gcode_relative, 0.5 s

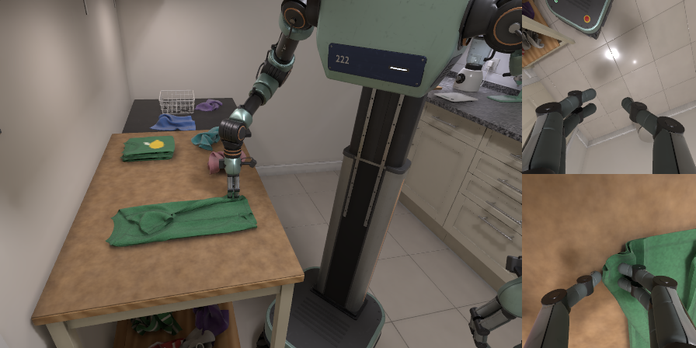R 205 -370 18, 2 2 -100, 65 76 3, 23, tips 0 -19 146, 12 21 147, -12 20 147. L 365 413 152, 0 0 -100, -41 91 0, 35, tips 0 27 145, 12 -26 147, -12 -26 146. Base. Camera 868 273 632, -68 -53 -50, -64 77 5

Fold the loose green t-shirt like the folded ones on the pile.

T1 G91 G1 X-0.1 Y0.1 Z-1.1 A0.0 B0.0 C0.0 S3.9
T1 M100 (thumb) 0.0 8.2 0.0
T1 M100 (index) 0.0 -5.4 0.2
T1 M100 (middle) 0.0 -4.7 0.2
T2 G91 G1 X0.1 Y0.3 Z-0.1 A0.0 B0.0 C0.0 S35.4
